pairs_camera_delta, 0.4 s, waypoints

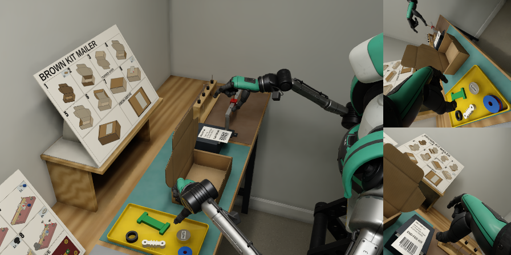R 123 -94 1323, -58 62 53, -80 -55 -24, 47, tips 15 4 125, 15 89 125, 6 44 74, -10 40 66, -22 39 60. L -29 228 996, -45 65 61, -26 55 -79, 35, tips 15 -12 124, 15 -81 126, 6 -44 74, -10 -40 66, -21 -39 60. Base. Camera 871, 1 -83 -56

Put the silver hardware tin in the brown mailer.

R: position x=+0 y=+0 z=+0 grip=-1 middle middle_x=+0 middle_y=+0 middle_z=+0 ring ring_x=+0 ring_y=+0 ring_z=+0 little little_x=+0 little_y=+0 little_z=+0 | L: position x=+9 y=+59 z=+39 rotation rx=+0.0 ry=+18.3 rz=+15.1 grip=+2 thumb thumb_x=+0 thumb_y=+2 thumb_z=+0 index index_x=+0 index_y=-1 index_z=+0 middle middle_x=+0 middle_y=+1 middle_z=+0 ring ring_x=+0 ring_y=+0 ring_z=+0 little little_x=+1 little_y=+0 little_z=+0 | base forward=+0 left=+0 turn_left=+0.0
